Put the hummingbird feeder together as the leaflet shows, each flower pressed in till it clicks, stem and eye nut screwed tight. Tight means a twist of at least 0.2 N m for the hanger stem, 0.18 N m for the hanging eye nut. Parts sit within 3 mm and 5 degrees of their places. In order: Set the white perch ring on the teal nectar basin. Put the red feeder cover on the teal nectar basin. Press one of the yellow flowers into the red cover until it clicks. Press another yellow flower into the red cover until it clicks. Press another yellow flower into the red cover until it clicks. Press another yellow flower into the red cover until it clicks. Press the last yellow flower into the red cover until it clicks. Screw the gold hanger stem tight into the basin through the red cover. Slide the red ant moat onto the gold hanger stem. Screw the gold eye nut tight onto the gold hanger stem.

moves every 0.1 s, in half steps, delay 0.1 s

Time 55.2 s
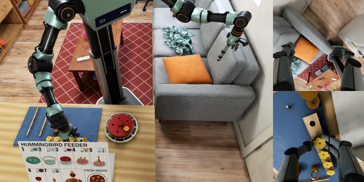C553 R399770366500600500469500405011t500486643i512514645m488515644e368683438 L634710481500600500422500438126t500575645i512426647m488426647e568666528

R498494503t500511496
R499476504
R505454506
R522436514500498500500
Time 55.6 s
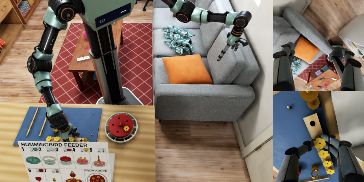C553 R400768366500600500469500405011t500486643i512514645m488514645e366682438 L634710481500600500422500438126t500575645i512426647m488426647e568666528

R544428522500496500500
R568436529499494502500
R583454535500494500500
R592470537500496500500
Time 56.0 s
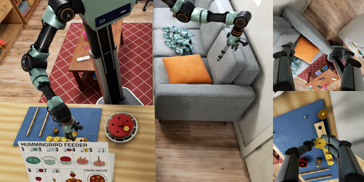C553 R409754370500600499472499404011t500486643i512514645m488515645e363679438 L633710481500600500422500438126t500575645i512426647m488426647e568666528

R597480540500496500500
R597492540500494500500
R598500541500494500500
R598508541500494500500
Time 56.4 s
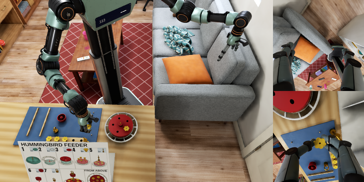C553 R429749378500600499476499403011t500486643i512514645m488515645e377690442 L634710481500600500422500438126t500575645i512426647m488426647e568666528

R597514540500494500500
R591526538500494500500
R581536534
R552540523499498502500
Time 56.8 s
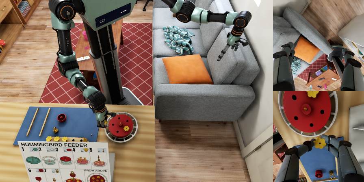C553 R450752386500600500480500402011t500486643i512514645m488515645e400700451 L634710481500600500422500438126t500575645i512426647m488426647e568667528

R525536513
R507524507500498500500
hold
R499502504498500499500
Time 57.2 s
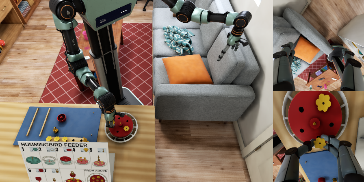C553 R458760388499600500482500402011t500486643i512514645m488515645e409702455 L634710481500600500422500438126t500575645i512426647m488426647e568667529

hold
R501500506
hold
hold
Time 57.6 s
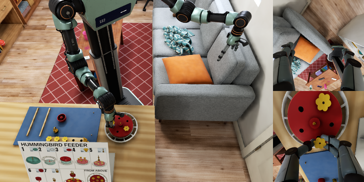C553 R458760389500600499481499402011t500486643i512514645m488515645e409702456 L634710481500600500422500438126t500575645i512426647m488426647e568667528

hold
R499502504
R501502506
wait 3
R499506504
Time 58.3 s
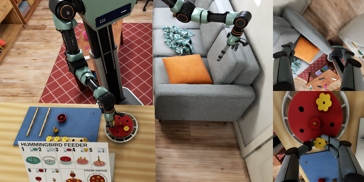C553 R458760389500600499481499402011t500486643i512514645m488515645e409702456 L634710481500600500422500438126t500575645i512426647m488426647e568667528

R499512504
R498514506
R501510506
R501506506
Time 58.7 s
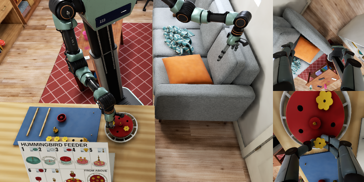C553 R457762389500600499481499402011t500486643i512514645m488515645e409702456 L634710481500600500422500438126t500575645i512426647m488426647e568667528

hold
hold
Rt500506498i500495499m500495499
R500502503500498500500t500499500i500499500m500499500
Rt500499500i500501500m500501500
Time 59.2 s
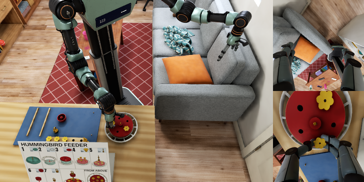C553 R458762389500600499481499402011t500486643i512514645m488515645e409702456 L634710481500600500422500438126t500575645i512426647m488426647e568667528

R499502504500500500500t500498500i500503500m500503500
Rt500497500i500504500m500504500
Rt500491500i500509500m500509500
R500492503t500489501i500510501m500509501
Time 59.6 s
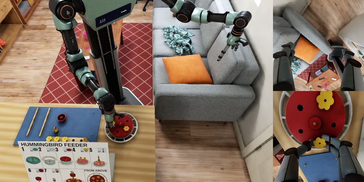C553 R457763389500600500482500402017t500483644i512517645m488517645e409702456 L634710481500600500422500438126t500575645i512426647m488426647e568667528

R500484503m500508501
R502480504t500495501i500505501m500505501
R501480506t500497501
R499488504
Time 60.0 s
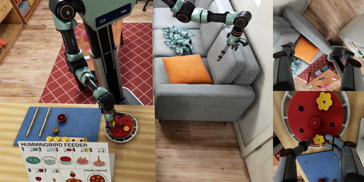C553 R458760389500600499482499402036t500473645i512526646m488526646e409702456 L634710481500600500422500438126t500575645i512426647m488426647e568667528

R499496504
hold
hold
R506500516
R508498526
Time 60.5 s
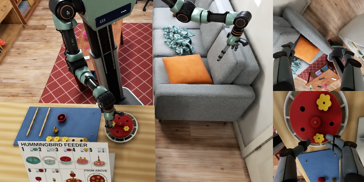C553 R457758389500600500482499402039t500471645i512527646m488527646e408702456 L634710481500600500422500438126t500575645i512426647m488426647e568667528

R508500533
R507504532
R505510524
R505514511
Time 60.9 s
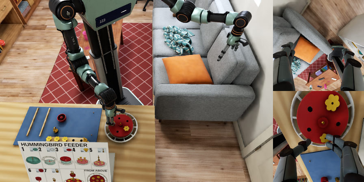C553 R459758394500600500482500402039t500471645i512527646m488527646e409703461 L634710481500600500422500438126t500575645i512426647m488426647e568667528

R501516506
R499518504
R499524504i500502501m500502501
R500526507
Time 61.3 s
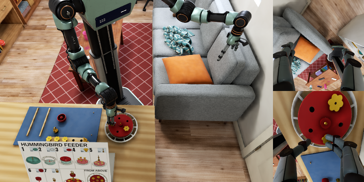C553 R459759395500600498482498402038t500471645i512526645m488526645e410703462 L634710481500600500422500438126t500575645i512426647m488426647e568666528

R500524507i500504502m500504502
hold
Ri500505503m500505503
R499524509i500506503
R499520509i500504503m500504503
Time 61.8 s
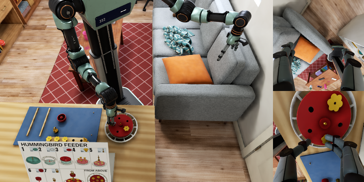C553 R459760395500600497481497402037t500471645i512525645m488525645e410703462 L633710481500600500422500438126t500575645i512426647m488426647e568666528

R495500506t500504499i500500501m500501501
R486480502t500501500i500502501m500502501
R453472486504494501500i500501501m500501501
R417476475503490500500i500501500
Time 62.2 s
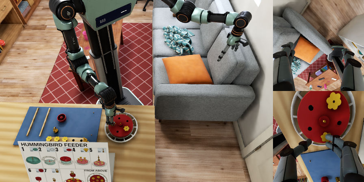C553 R457757394500600499482499402037t500473645i512526646m488527646e409703462 L634711480500600500422500438126t500575645i512426647m488426647e568667528

R397486468501488498500
R394492466500488500500m500499500
R395498464500488500500
R399502462500488500500
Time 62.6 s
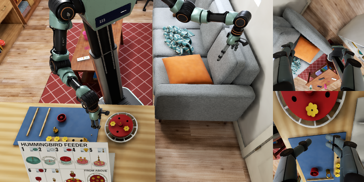C553 R435754386500600500491500400038t500472645i512527646m488528647e386697452 L633710481500600500422500438126t500575645i512426647m488426647e568667529

R396504462500488500500
R394504463500488500500
R391506463500488500500
R391508463500488500500
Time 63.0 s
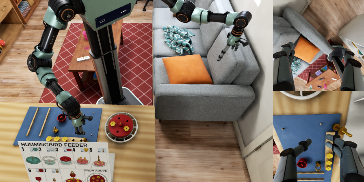C553 R413755377500600500500500400038t500472645i512527646m488527647e365683443 L634710481500600500422500438126t500575645i512426647m488426647e568666528

R397510465499488502500
R402512469499488502500
R426516476497492500500
R448518487497496500500
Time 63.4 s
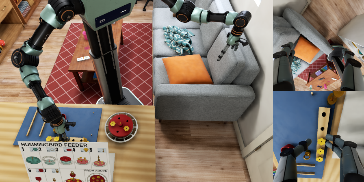C553 R392758369500600501509501400038t500472645i512527646m488527647e355670437 L633710481500600500422500438126t500575645i512426647m488426647e568666528

R475510497
hold
R498498503
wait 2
R498506503
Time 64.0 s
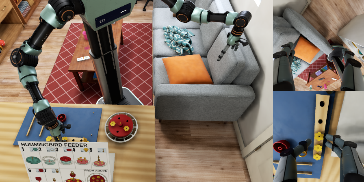C553 R388761367500600500510500401038t500472645i512527646m488527647e354669436 L634710481500600500422500438126t500575645i512426647m488426647e568666528

R498518503
R498526503
R498530503
R498524503
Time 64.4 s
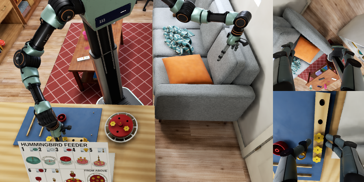C553 R387764367500600500510500401038t500472645i512527646m488527647e357673437 L634710481500600500422500438126t500575645i512426647m488426647e568666528

R498516506
R498506506
R496500505
hold
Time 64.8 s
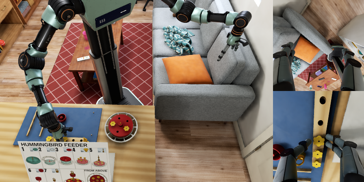C553 R388769367500600500510500401038t500472645i512527646m488527647e360676438 L634710481500600500422500438126t500575645i512426647m488426647e568666528

hold
R498498503
hold
R498498503500498500500t500508500i500492500m500491499
Rt500501500i500499500m500498499
R498498503499498502500t500507498i500495499m500494498
R498500503t500505500i500495500m500495500
